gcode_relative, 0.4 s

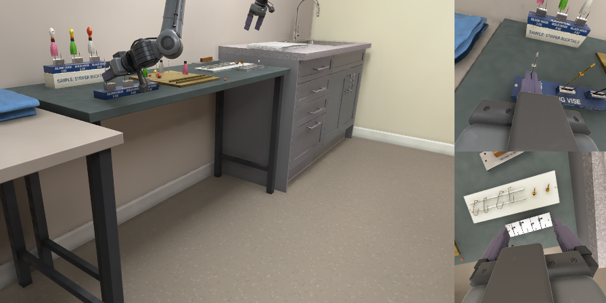R 256 -450 1043, 34 0 -94, 0 -100 0, 94. L 164 568 893, 90 6 -43, 6 -100 -1, 1. Base. Camera -908 1319 1099, 56 -75 -35, -80 -60 3

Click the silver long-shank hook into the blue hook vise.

T2 G91 G1 X0.1 Y-0.1 Z-2.0 A-0.2 B0.0 C-0.1 S17.6
